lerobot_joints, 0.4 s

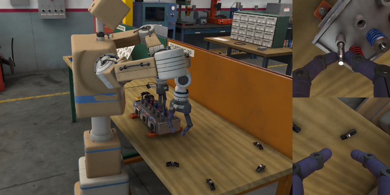R joints 126 58 -121 132 -78 14 30, 291 -351 202, 0 0 -100, -65 76 0, 28, tips 0 -22 146, 0 22 146. L joints 106 -11 -106 92 -68 9 69, 335 -17 156, 8 -6 -99, 57 82 0, 7, tips 0 12 146, 0 -12 146. Torso joints 595. Base. Camera -116 -1287 750, 25 90 -37, 97 -26 3
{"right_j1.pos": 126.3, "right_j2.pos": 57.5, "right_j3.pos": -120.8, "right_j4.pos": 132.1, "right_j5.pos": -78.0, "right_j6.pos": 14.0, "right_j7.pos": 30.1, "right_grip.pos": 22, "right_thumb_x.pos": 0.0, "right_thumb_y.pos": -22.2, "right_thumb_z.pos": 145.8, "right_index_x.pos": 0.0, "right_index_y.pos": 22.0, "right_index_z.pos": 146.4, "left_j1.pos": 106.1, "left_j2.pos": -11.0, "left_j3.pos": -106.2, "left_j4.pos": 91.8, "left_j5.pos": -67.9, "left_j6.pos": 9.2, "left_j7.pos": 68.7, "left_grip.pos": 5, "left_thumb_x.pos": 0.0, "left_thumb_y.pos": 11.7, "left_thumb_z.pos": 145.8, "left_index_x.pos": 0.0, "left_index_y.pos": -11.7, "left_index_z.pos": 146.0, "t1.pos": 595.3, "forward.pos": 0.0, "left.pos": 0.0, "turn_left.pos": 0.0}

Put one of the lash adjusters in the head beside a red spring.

{"right_j1.pos": 126.3, "right_j2.pos": 57.5, "right_j3.pos": -120.8, "right_j4.pos": 132.1, "right_j5.pos": -78.1, "right_j6.pos": 14.0, "right_j7.pos": 30.1, "right_grip.pos": 22, "right_thumb_x.pos": 0.0, "right_thumb_y.pos": -22.9, "right_thumb_z.pos": 145.9, "right_index_x.pos": 0.0, "right_index_y.pos": 22.2, "right_index_z.pos": 146.6, "left_j1.pos": 103.0, "left_j2.pos": -11.7, "left_j3.pos": -108.4, "left_j4.pos": 90.6, "left_j5.pos": -66.5, "left_j6.pos": 6.5, "left_j7.pos": 68.1, "left_grip.pos": 0, "left_thumb_x.pos": 0.0, "left_thumb_y.pos": 3.6, "left_thumb_z.pos": 142.8, "left_index_x.pos": 0.0, "left_index_y.pos": 0.8, "left_index_z.pos": 141.2, "t1.pos": 595.3, "forward.pos": 0.0, "left.pos": 0.0, "turn_left.pos": 0.0}
